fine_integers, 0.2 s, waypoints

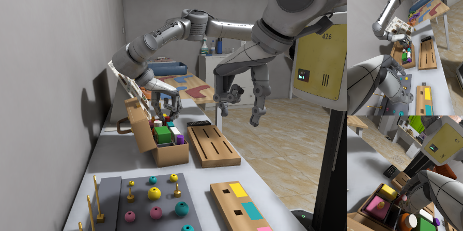R 611 -59 90, -4 0 -100, -99 -11 4, 12, tips 16 35 134, 26 64 135, 7 63 135, -11 47 60. L 505 289 202, 0 0 -100, -50 87 0, 38, tips 13 -14 134, 16 -88 136, 7 -47 80, -11 -44 71. Base. Camera 698 730 354, -13 -94 -31, -99 15 -3
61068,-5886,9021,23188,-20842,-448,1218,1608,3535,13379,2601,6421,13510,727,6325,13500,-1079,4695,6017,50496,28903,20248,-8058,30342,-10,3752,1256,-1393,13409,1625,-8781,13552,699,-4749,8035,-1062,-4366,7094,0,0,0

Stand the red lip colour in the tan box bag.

61054,-5898,8092,23196,-20845,-442,38,1308,5036,12878,2336,5468,13170,700,5813,13288,-1077,4701,6016,50486,28894,20251,-8053,30336,1,3714,1214,-1340,13407,1627,-8795,13549,700,-4749,8044,-1063,-4365,7102,1,3,-2
